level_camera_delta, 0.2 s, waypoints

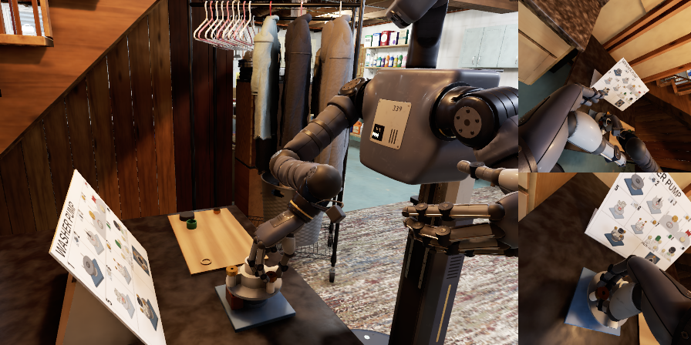R 41 407 609, 0 100 0, -97 0 -24, 15, tips 12 32 124, 24 62 125, 6 64 126, -10 43 56, -22 42 51. L 236 137 398, -50 11 86, 76 -41 50, 96, tips 15 12 123, 21 -106 124, 4 -106 125, -13 -107 122, -28 -104 102. Base. Camera 1281, 1 29 96, 100 -3 0

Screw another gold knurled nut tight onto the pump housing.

R501499498500501500485t517529487i498487495m499483493r499500500l500500500 L500500499500500500500t500500500 B500500500
